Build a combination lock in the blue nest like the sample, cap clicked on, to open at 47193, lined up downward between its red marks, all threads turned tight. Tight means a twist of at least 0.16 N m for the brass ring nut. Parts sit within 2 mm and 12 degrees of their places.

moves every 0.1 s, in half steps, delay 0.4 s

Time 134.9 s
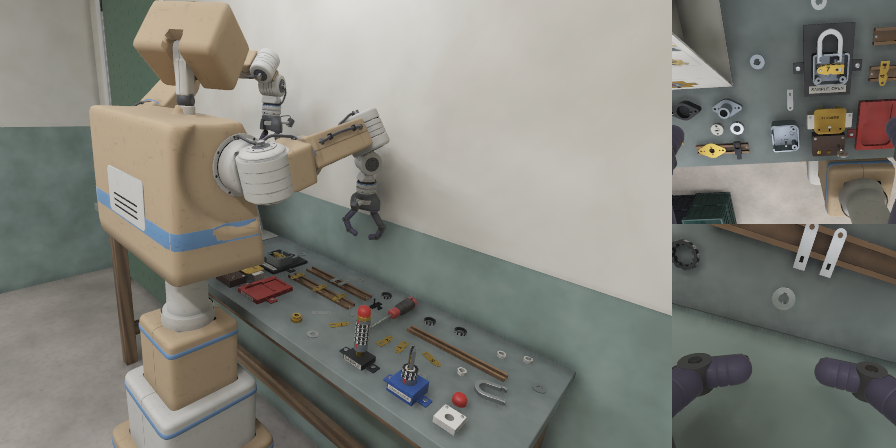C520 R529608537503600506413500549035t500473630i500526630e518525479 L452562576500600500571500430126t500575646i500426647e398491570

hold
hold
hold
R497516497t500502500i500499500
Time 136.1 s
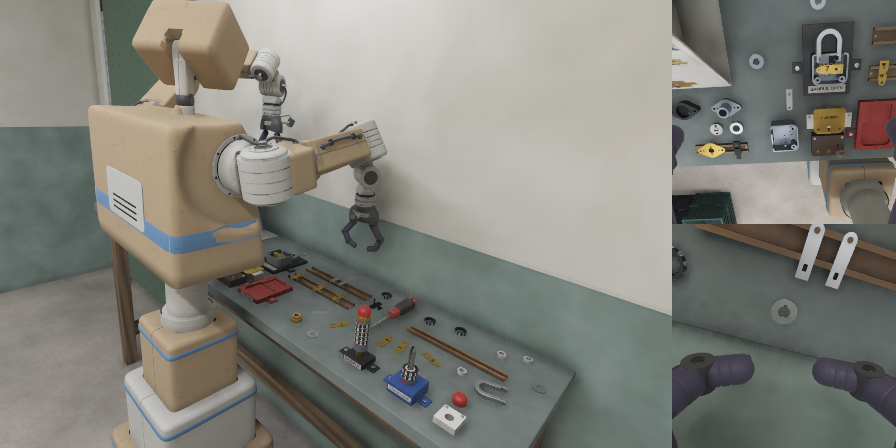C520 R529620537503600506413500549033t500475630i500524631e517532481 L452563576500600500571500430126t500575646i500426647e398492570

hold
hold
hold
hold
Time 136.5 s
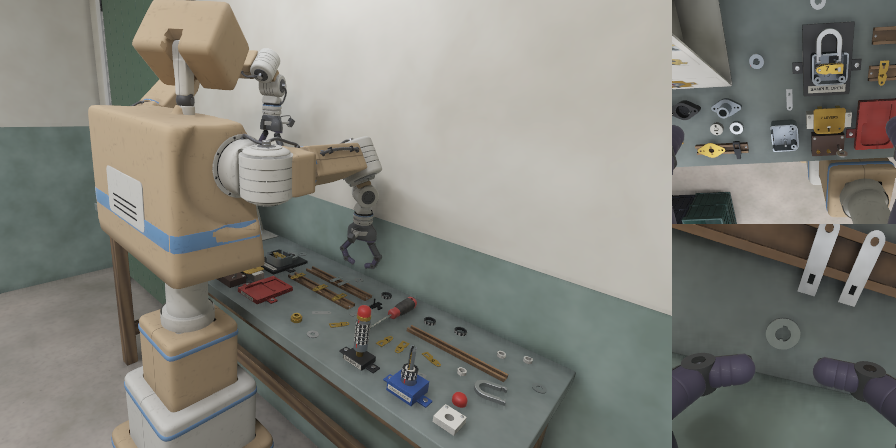C520 R529633537503600506413500549033t500475630i500525630e516541483 L452563577500600500571500430126t500575646i500426647e398492570

R498518499500510500500
R500536500500520500500
R501544502501522498500
R501540502501518498500
R499528498500510500500
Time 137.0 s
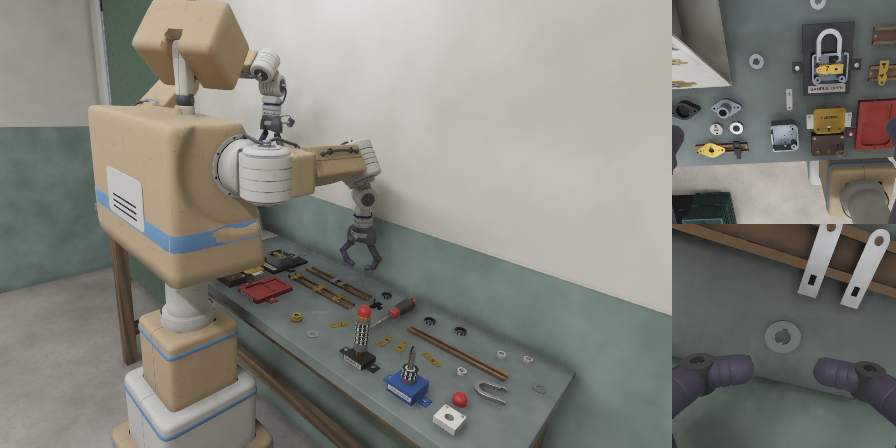C520 R529634537503600506413500550033t500475630i500525630e516542483 L452563576500600500571500430126t500575646i500426647e398492570

R499516496
R499506496
hold
Rt500500501i500500501
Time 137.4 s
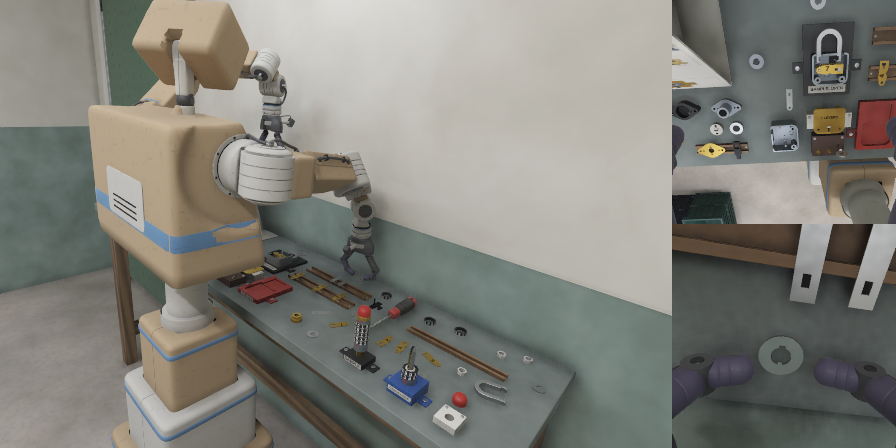C520 R529643539504600505421500562033t500475630i500525630e510550486 L452563577500600500571500430126t500575646i500426647e398492570

hold
Rt500505501i500496501
R498496492
Rt500504500i500495500
Rt500503500i500496500
R496500493t500498500i500499500
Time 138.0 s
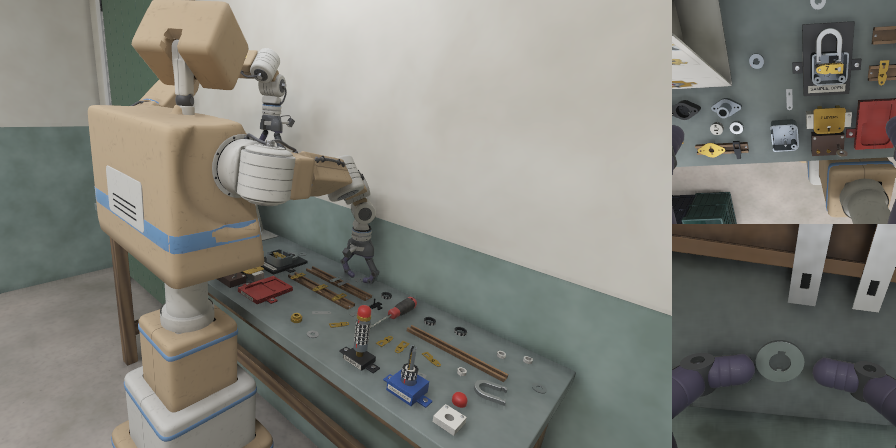C520 R529645539504600505422500562033t500475630i500524630e507553487 L452563576500600500571500430126t500575646i500426647e398492570

Rt500500499i500497499
Rt500501499i500495498
Rt500502499
Rt500503499
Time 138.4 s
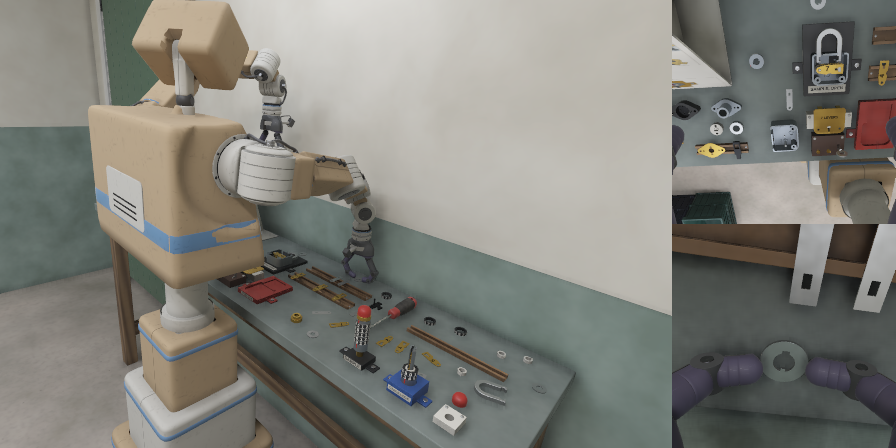C520 R529645539504600505421500562023t500480630i500520630e508553487 L452563577500600500571500430126t500575646i500426647e398492570

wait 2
R498476492
R498452494
R500426494
R498410492
R497398490
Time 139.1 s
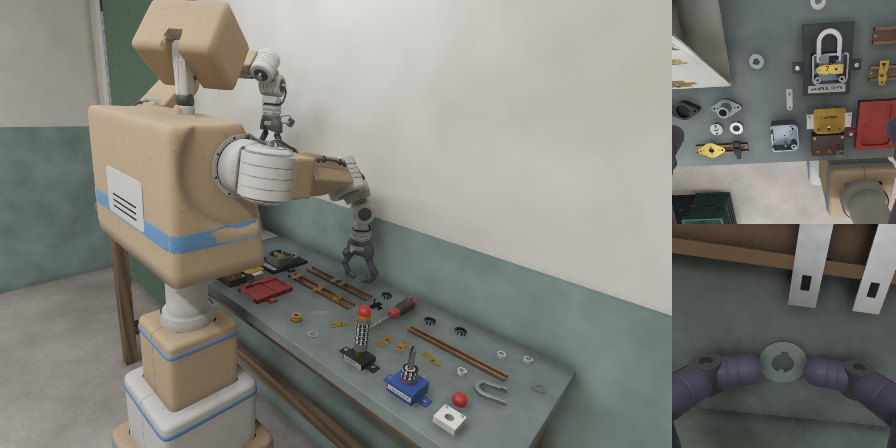C520 R529645539504600505421500562023t500479629i500519630e508553487 L452563577500600500571500430126t500575646i500426647e398492570

R498398484
R502406462e538428463
R507420434e552424440
R513448401e570446415
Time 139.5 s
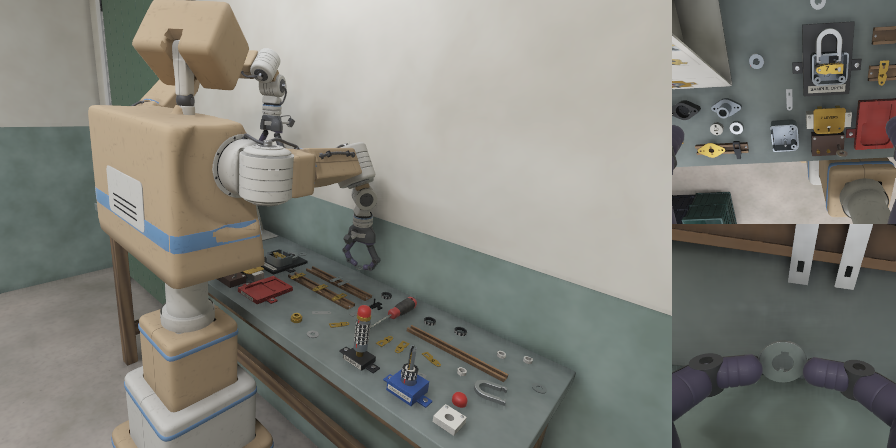C520 R529631539505600506422500562023t500479629i500519630e513542485 L452563577500600500571500430126t500575646i500426647e398492570

R517476379e574462397
R520492366499498502500e567470387
R517498365e555482388
R517502365e546496386
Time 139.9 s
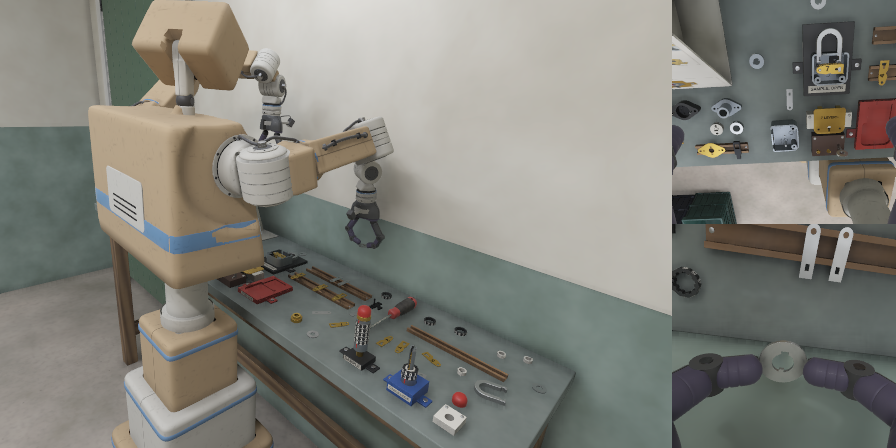C520 R530612532505600506421500562023t500479629i500519630e522526476 L452563577500600500571500430126t500575646i500426647e398492570

R517502365e537502382
R518502367e525506379
R516500369499498502500
R516500369
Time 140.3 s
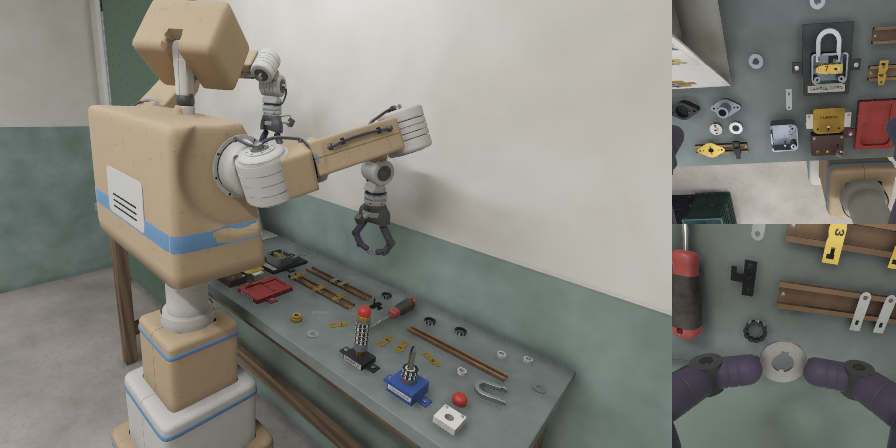C520 R534609506505600506421500561023t500479629i500519630e537519452 L452563576500600500571500430126t500575646i500426647e398492570

R516500369496498501500
R514500382
R510500400
R507498426498500501500
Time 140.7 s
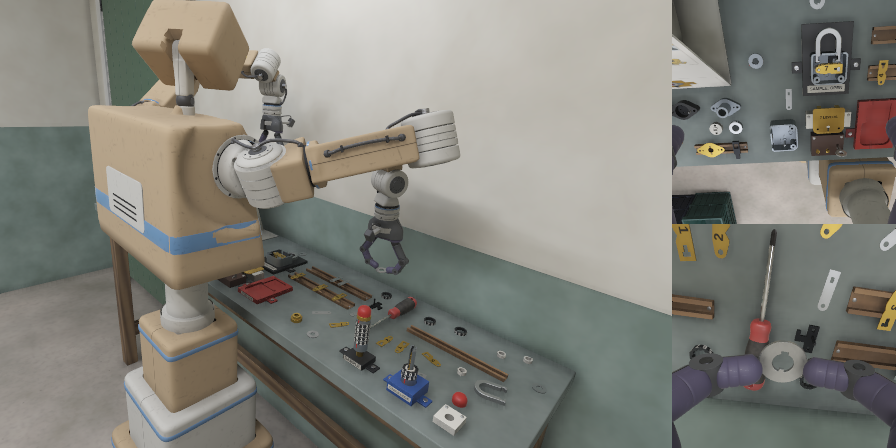C520 R538609478504600507421499561023t500479629i500519630e543521425 L452563576500600500571500430126t500575646i500426647e398492570

R503498451
R502498477
hold
hold
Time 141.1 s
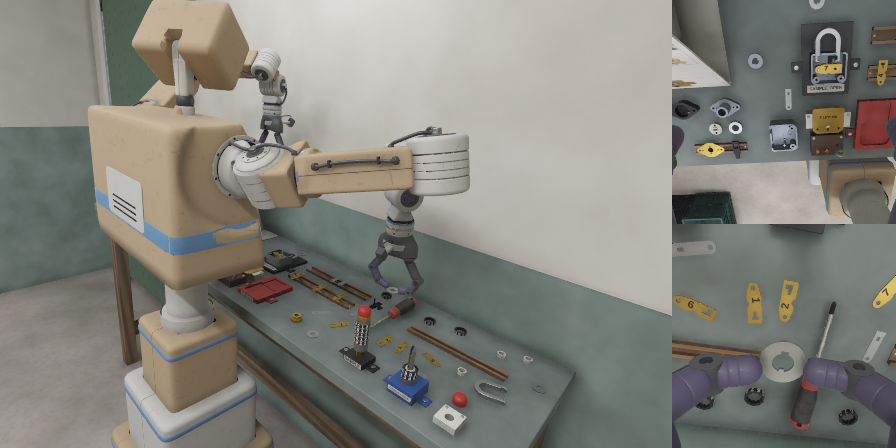C520 R542609454503600506420499560023t500479629i500519630e540527399 L452563576500600500571500430126t500575646i500426647e398492570

R496496499
hold
B496494500
B489485500
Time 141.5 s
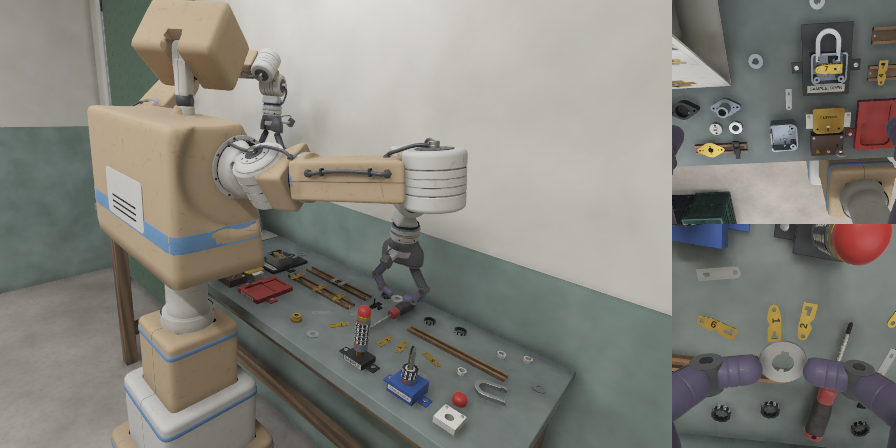C520 R543610447503600506420499560023t500479629i500519630e537530392 L452563576500600500571500430126t500575646i500426647e398492570

B481475500
B476467500
B473464500
B473464500
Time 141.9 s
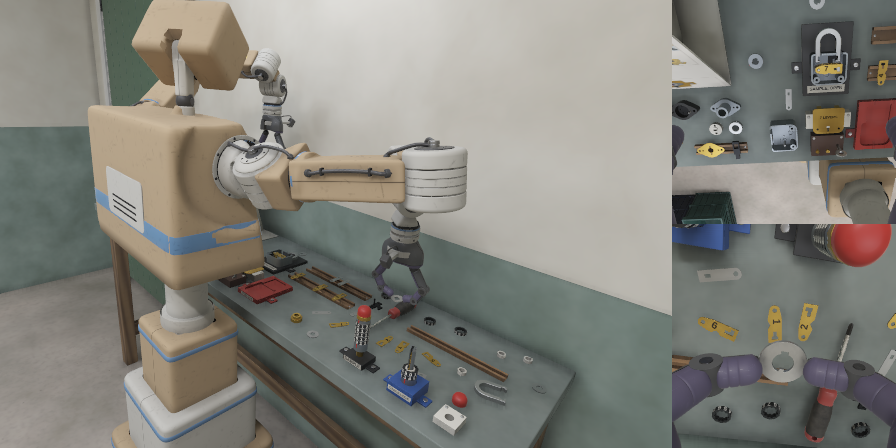C520 R543609447503600505420500560023t500479629i500519630e538530391 L452563576500600500571500430126t500575646i500426647e398492569

R499498504 B476467500
B481474500
B488484500
hold
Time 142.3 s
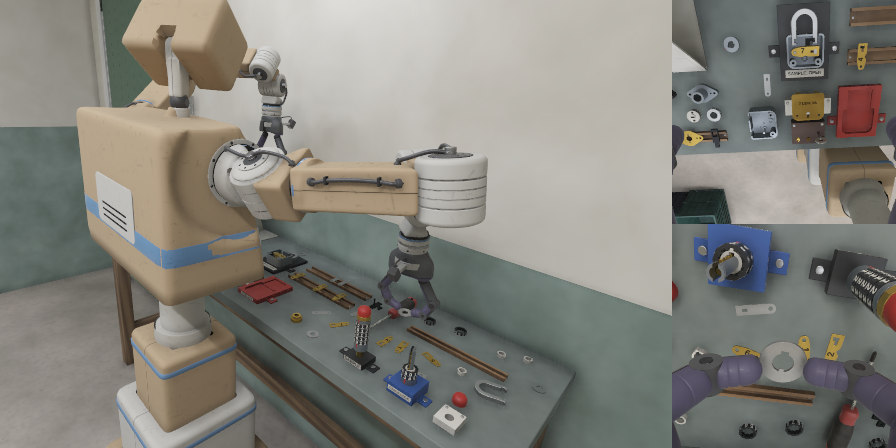C520 R545609430503600506420499560023t500479629i500519630e540530375 L455562559500600500571500430126t500575646i500426647e400492554

hold
hold
hold
hold
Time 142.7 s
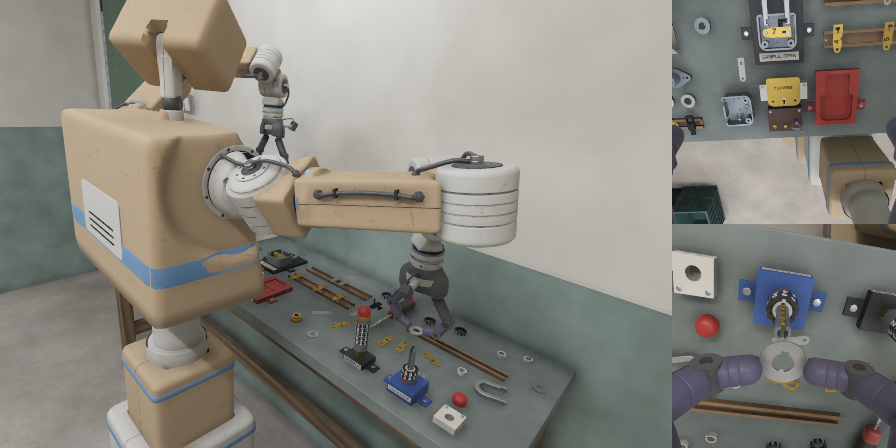C520 R548610417503600506420499560023t500479629i500519630e543530363 L457562545500600500571500430126t500575646i500426647e403492540

hold
hold
hold
hold
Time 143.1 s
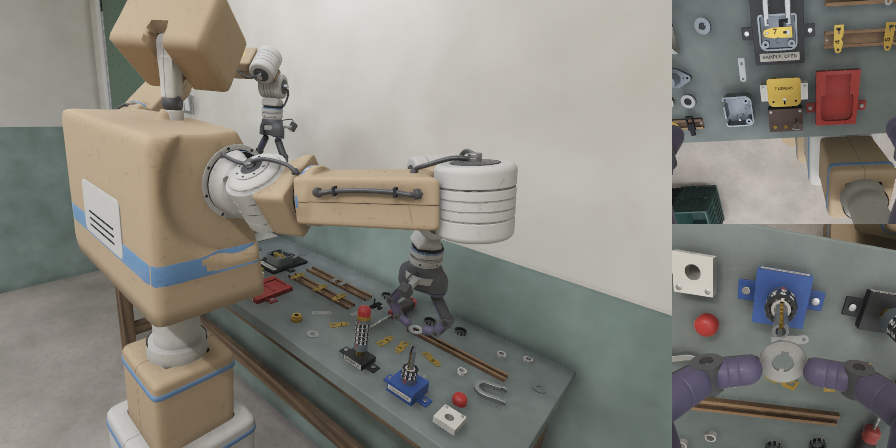C520 R547610417503600505420500560023t500479629i500519630e542530362 L457563547500600500571500430126t500575646i500426647e403492540

hold
R498500499
R499502498
hold
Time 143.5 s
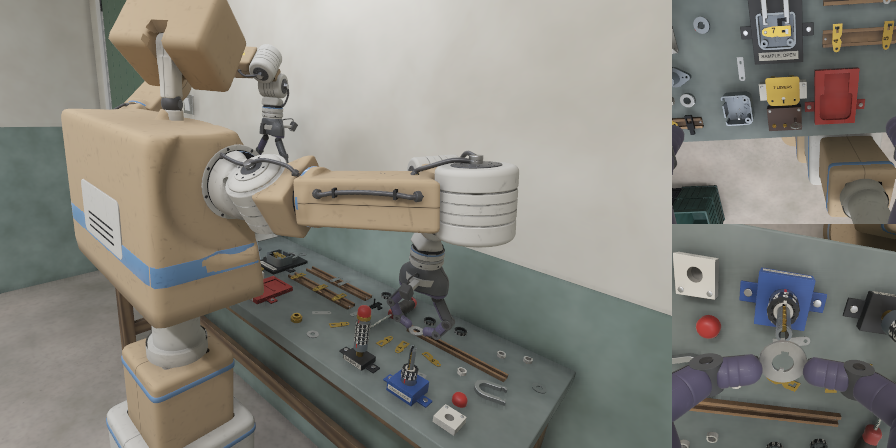C520 R548610417503600505420499560023t500479629i500519630e542530362 L457563546500600500571500430126t500575646i500426647e403492540

hold
hold
hold
hold
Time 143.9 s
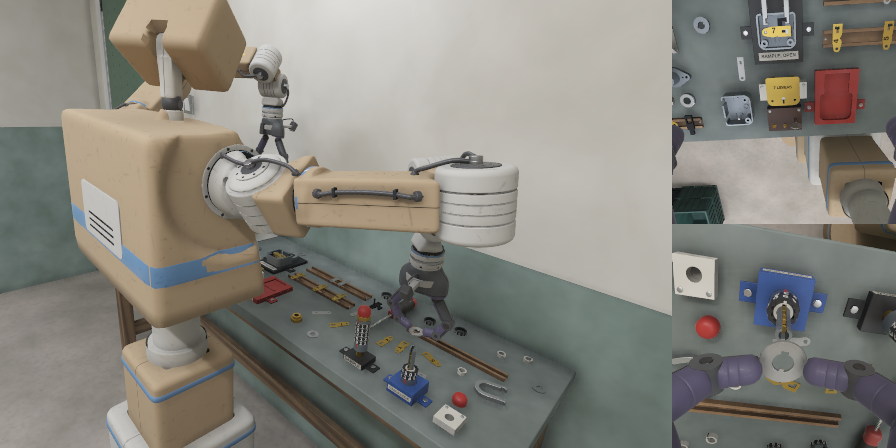C520 R548610417503600505420499560023t500479629i500519630e542530362 L457563546500600500571500430126t500575646i500426647e403492540

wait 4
R495496503
hold
hold
hold
R498516499500498500500
R496534499500496500500
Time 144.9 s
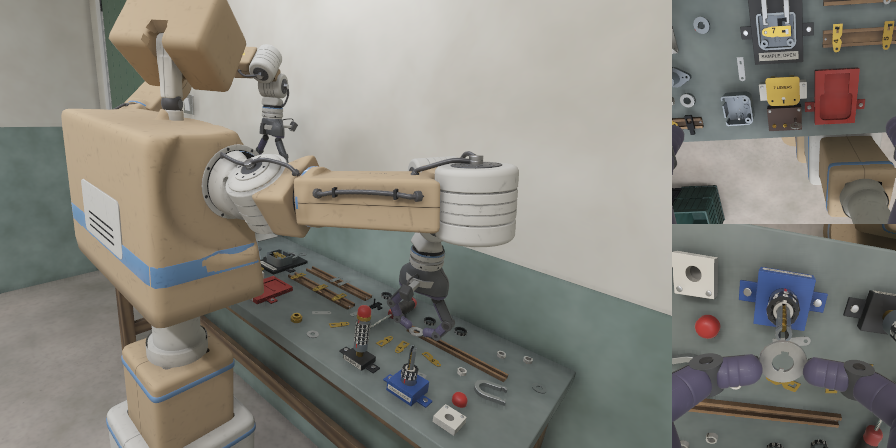C520 R548610417503600505420499560023t500479629i500519630e543530362 L457563546500600500571500430126t500575646i500426647e403492540

R496536499
R496528499499498498500
R498516499
R496504499
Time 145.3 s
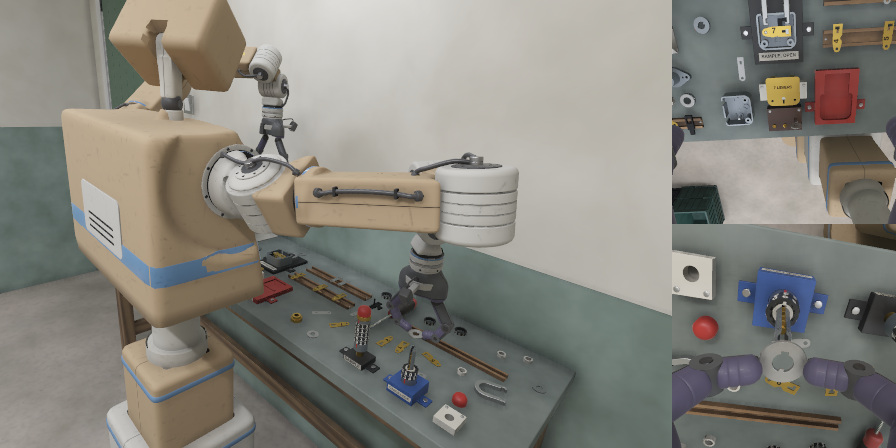C520 R548613417503600505419499559023t500479629i500519630e543530363 L457563546500600500571500430126t500575646i500426647e403492540

R498500499500500500500
hold
hold
R497496503
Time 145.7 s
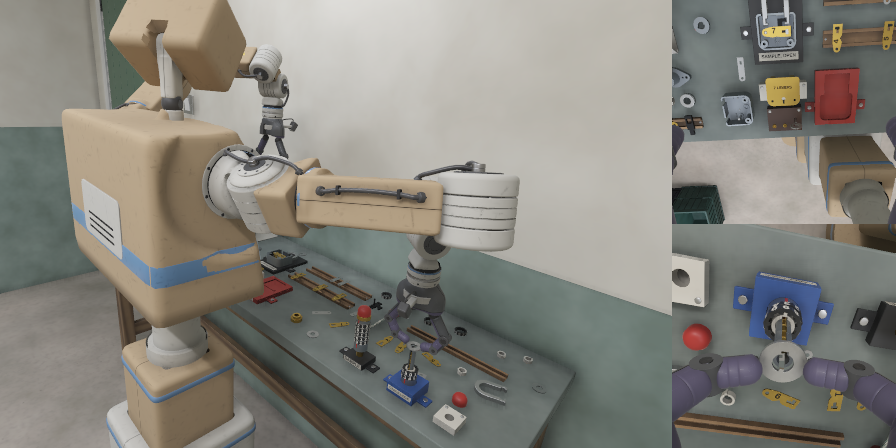C520 R548619417504600505419500558023t500479629i500519630e544533364 L457563546500600500571500430126t500575646i500426647e403492540

hold
R494496502
R495498497
hold
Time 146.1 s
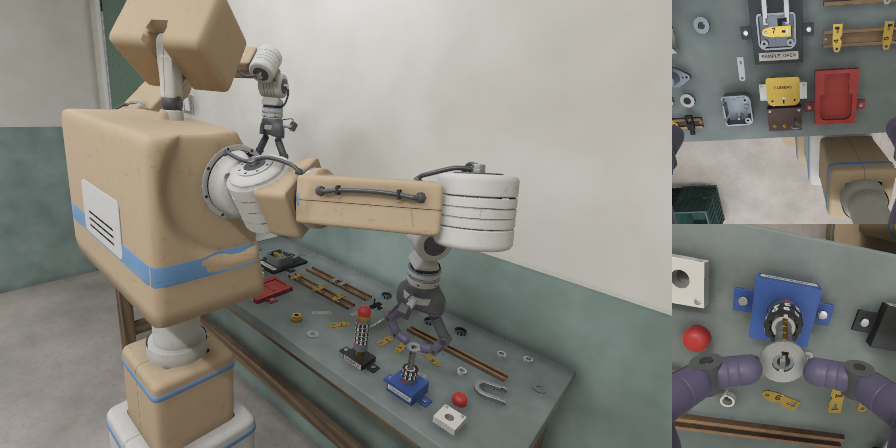C520 R548619417503600505419500558023t500479629i500519630e544533364 L457563546500600500571500430126t500575646i500426647e403492540

R497496497
R499496498
R500496500
R499498502
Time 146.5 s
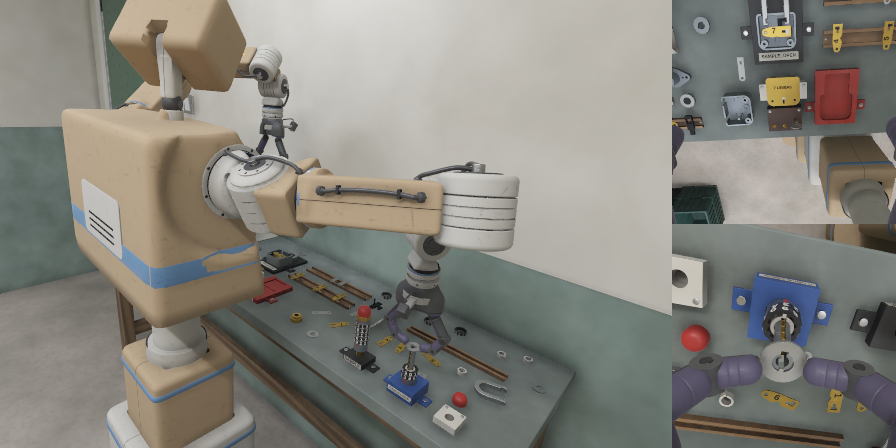C520 R547619417503600505419500558023t500479630i500519630e544533364 L457563546500600500571500430126t500575646i500426647e403492540

hold
hold
R496496499
hold
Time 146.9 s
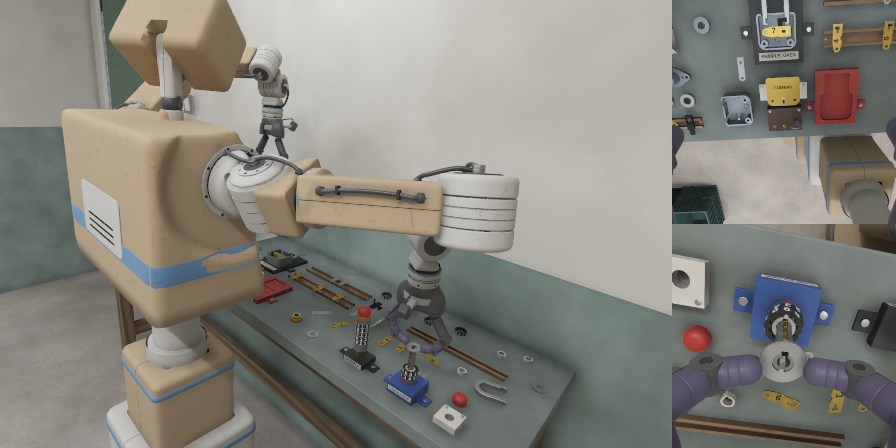C520 R548619417503600505419500558023t500479630i500519630e543533364 L457563546500600500571500430126t500575646i500426647e403492540

hold
hold
R496502499
R496508499
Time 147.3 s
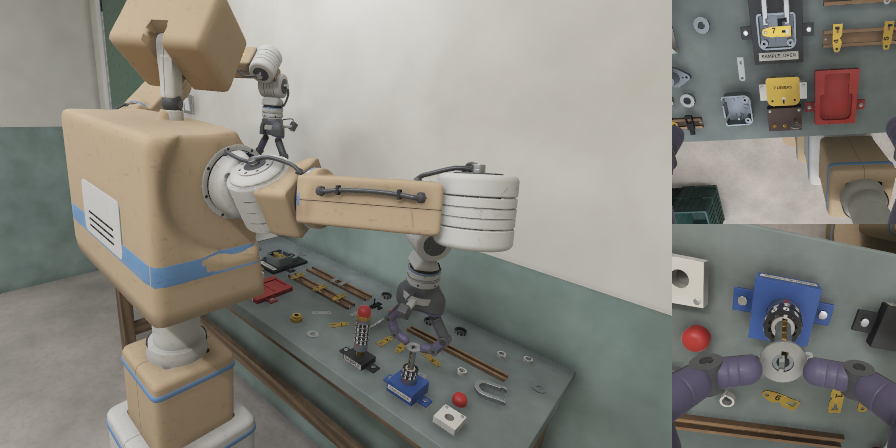C520 R548619417503600505419500558023t500479630i500519630e544533364 L457563546500600500571500430126t500575646i500426647e403492540

R498518499
R498524501
R498530499
R496532499
R496528499
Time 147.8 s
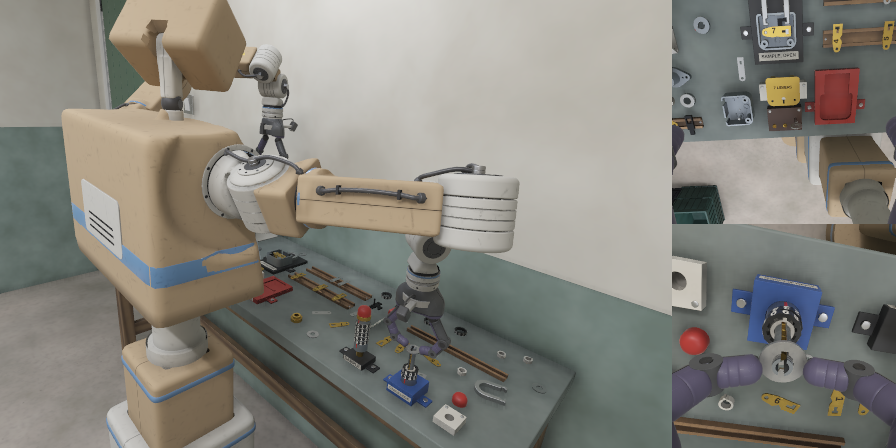C520 R547621417503600505419500558023t500479630i500519630e544533364 L457563546500600500571500430126t500575646i500426647e403492540

R498518501
R498510501
R496506501
hold
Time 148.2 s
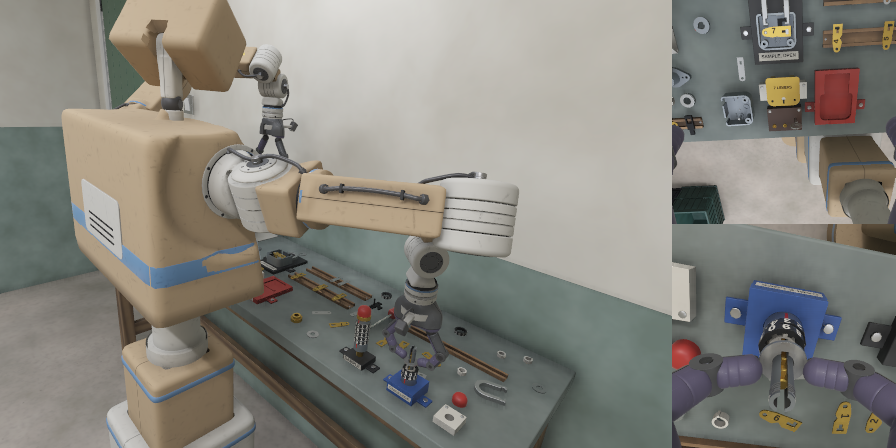C520 R547628417503600505419500558023t500479630i500519630e544535365 L457563546500600500571500430126t500575646i500426647e403492540

R498498499
hold
hold
Ri500496499
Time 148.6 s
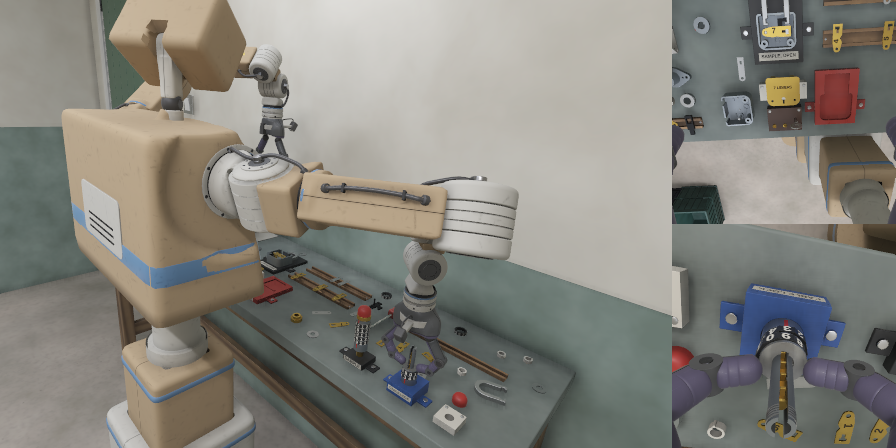C520 R547631417503600505419500558023t500479629i500519630e545537366 L457563546500600500571500430126t500575646i500426647e403492540

Rt500501500i500499500
Rt500499500i500501500
Rt500496500i500503500
Rt500495500i500504500
hold
Rt500499500i500503500
hold
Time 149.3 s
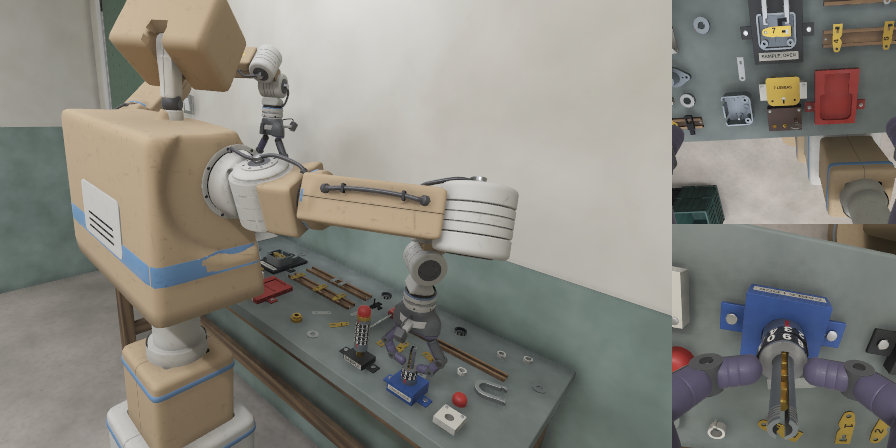C520 R547631417503600505419500558023t500479630i500519630e545537366 L457563546500600500571500430126t500575646i500426647e403492540

hold
hold
R498472501t500501501
R498444501
R499416504
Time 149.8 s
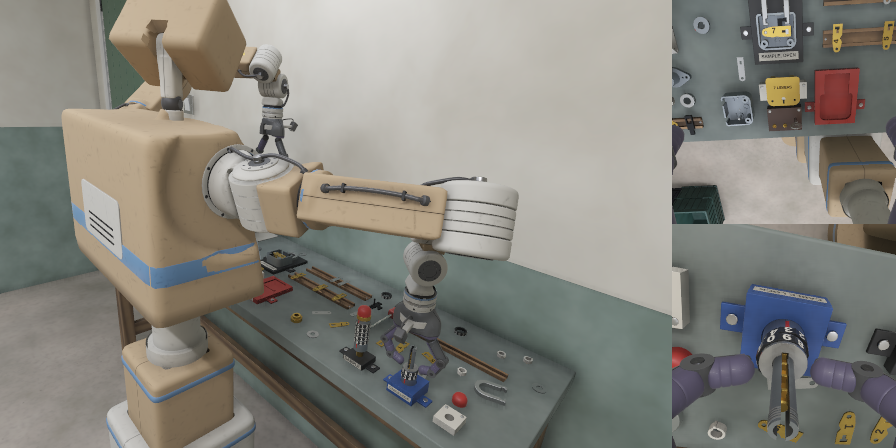C520 R547631417503600505419500558032t500475629i500524630e545537366 L457563546500600500571500430126t500575646i500426647e403492540

R503406512500502500500
R524418541498508501500e511452541
R546440577498516501500e521442585
R563468603498522501500i500500501
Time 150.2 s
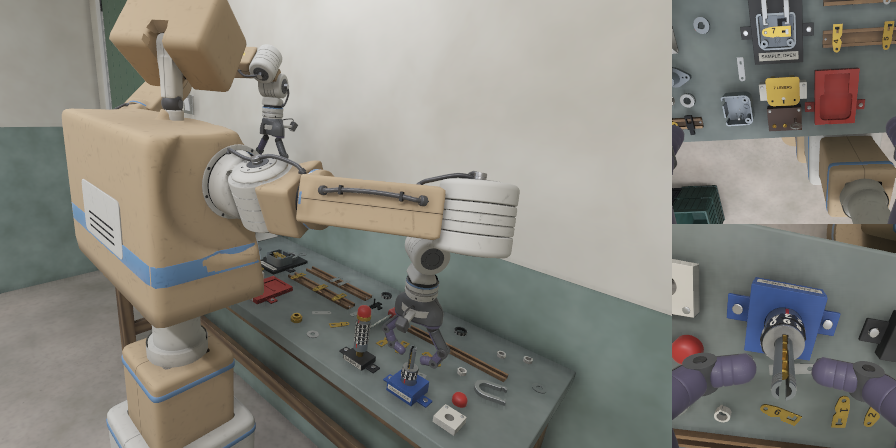C520 R548623417503600505419500558031t500476630i500524630e544535365 L457563546500600500571500430126t500575646i500426647e403492540

R570488614499524498500
R573496617501524498500
R573498615501524498500
R567498608503522497500
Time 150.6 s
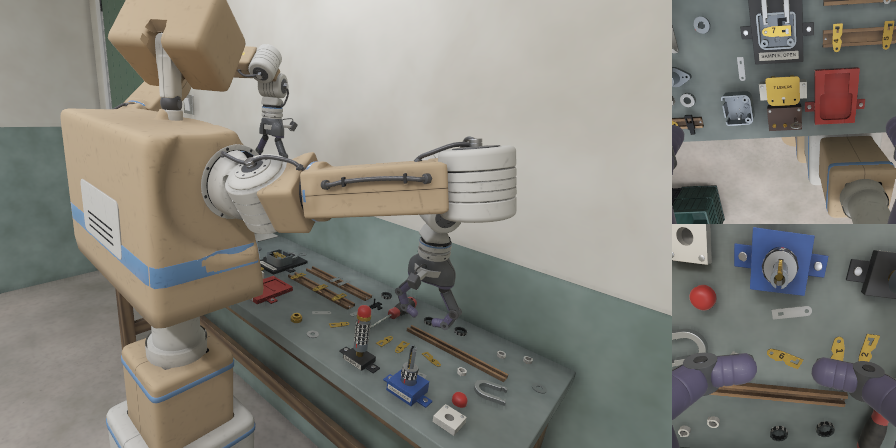C520 R555608428504600505424500565031t500476630i500524630e546526372 L457563546500600500571500430126t500575646i500426647e403492540

R559500596503520497500
R544500571501516496500
R530498548501510496500
R515496523
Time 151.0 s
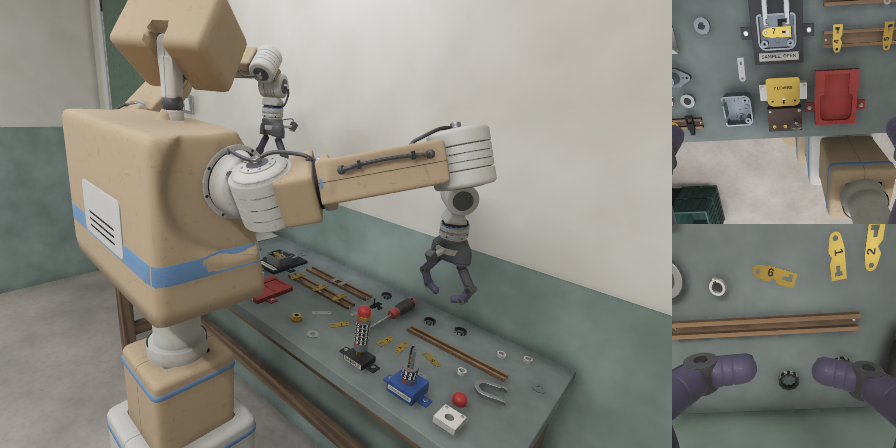C520 R571608453504600503436500577031t500476630i500524631e548523400 L457563546500600500571500430126t500575646i500426647e403492540

R501498504501502498500
hold
R497498497
hold
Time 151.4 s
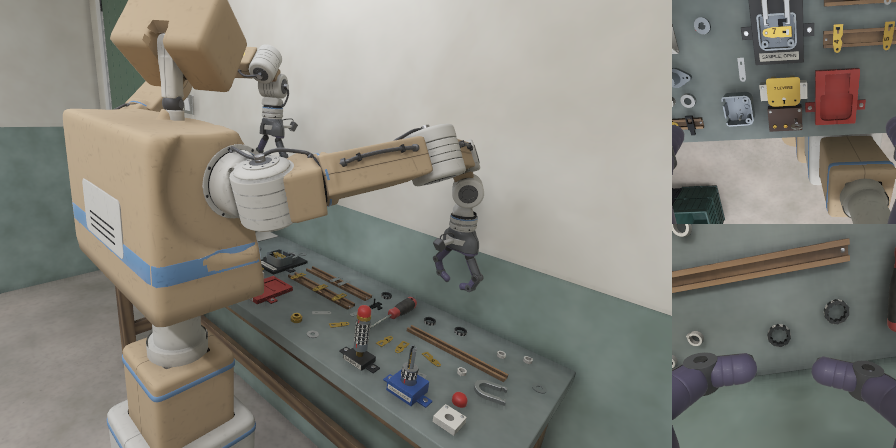C520 R580608467505600503444500583031t500476630i500524631e543526422 L457563546500600500571500430126t500575646i500426647e403492540

hold
hold
hold
R495498495
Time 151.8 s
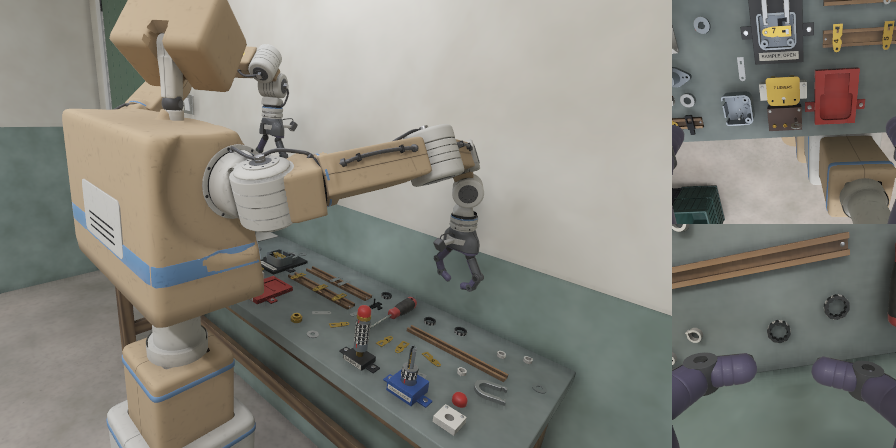C520 R580608467506600504445500583031t500476630i500524631e543526423 L457563546500600500571500430126t500575646i500426647e403492540

hold
hold
hold
B501497500
B504487500
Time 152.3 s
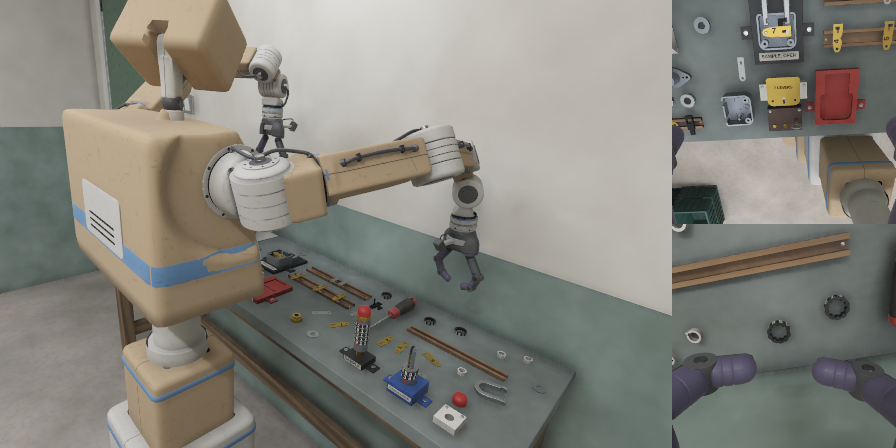C520 R580608467506600504445500583031t500476630i500524631e543526422 L457563546500600500571500430126t500575646i500426647e403492540

B508473500
B512460501
R506502490 B516450501
B518444500
